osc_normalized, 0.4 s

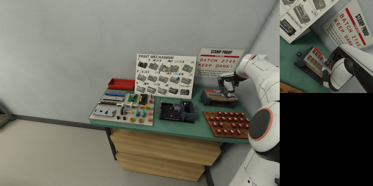R 731 -184 90, 5 -27 -96, 99 14 1, 8, tips 25 46 154, 25 88 157, 9 62 105, -14 57 94, -31 56 84. Base. Camera 25 180 535, 77 22 -60, 28 -96 0

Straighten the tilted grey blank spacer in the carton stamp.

[-0.003, -0.003, -0.001, 0.261, 0.039, 0.001, 0.88, 0.000, 0.000, 0.000, 0.000, 0.000, 0.000, 0.000, 0.000, 0.000, 0.000, 0.000, 0.000, 0.000, 0.000, 0.000, 0.000, 0.000, 0.000]
